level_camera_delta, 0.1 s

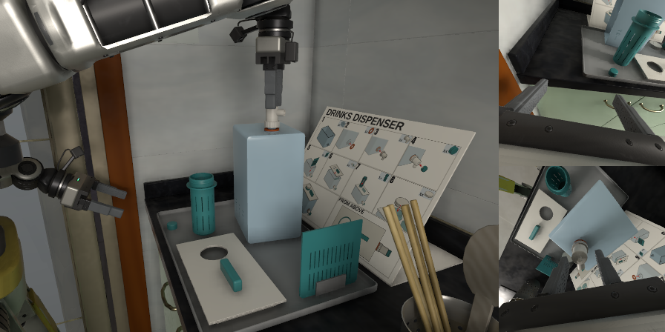R 49 70 688, 0 100 0, 29 0 96, 44. L -326 325 766, 86 45 25, 28 0 -96, 110. Base. Camera 1205, 0 29 96, 100 1 0

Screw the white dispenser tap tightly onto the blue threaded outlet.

R498513498500500500498 L500500500 B500500500
